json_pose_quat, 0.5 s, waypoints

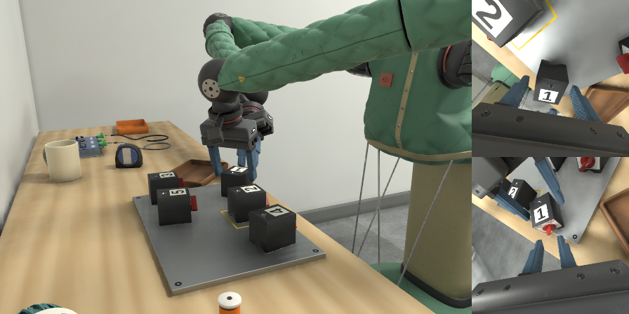R 713 125 866, 34 63 -70, 61 -71 -35, 26. L 771 187 864, -19 -17 -97, 65 -76 0, 74. Camera 1074 946 1130, -36 -89 -27, -93 38 -2
{"right": {"position": [0.713, 0.125, 0.866], "rotation": [0.277, -0.884, -0.260, -0.273], "gripper": 0.026}, "left": {"position": [0.771, 0.187, 0.864], "rotation": [0.046, 0.930, 0.344, -0.121], "gripper": 0.074}}

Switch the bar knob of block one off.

{"right": {"position": [0.723, 0.142, 0.848], "rotation": [0.274, -0.883, -0.262, -0.276]}, "left": {"position": [0.768, 0.184, 0.851], "rotation": [0.046, 0.930, 0.344, -0.122], "gripper": 0.040}}
